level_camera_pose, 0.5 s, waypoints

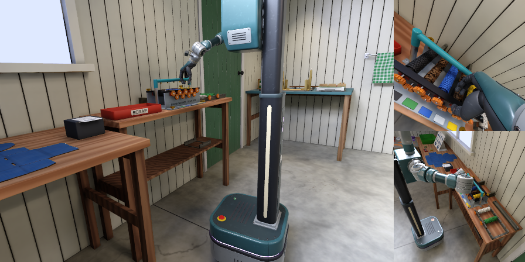R -72 40 1480, 0 100 0, -80 0 60, 30, tips 15 24 125, 23 69 125, 6 69 125, -10 40 66, -21 39 59. Base. Camera 1015, -1 25 97, 100 4 0
R482510620500600500420500560030t500500500i500500500m500500500r500500500l500500500 B500500500

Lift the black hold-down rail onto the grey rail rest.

R481521621500600500420500560030t500500499
